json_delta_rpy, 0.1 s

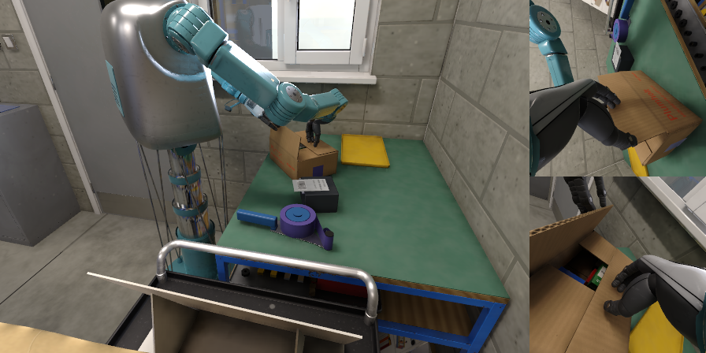R 494 -187 940, -2 5 -100, 24 97 4, 30, tips 15 24 125, 21 69 125, 4 69 125. L 376 -54 1002, 68 -8 -73, 13 99 1, 69, tips 15 -5 125, 21 -89 126, 5 -89 125. Base. Camera -238 -1043 1409, 44 75 -49, 86 -52 -3

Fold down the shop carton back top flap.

{"right": {"grip": 0.36}, "left": {"position": {"x": 9.8, "y": -1.6, "z": -4.3}, "rotation": {"roll": 0.8, "pitch": -2.7, "yaw": 0.2}, "grip": 0.73}}
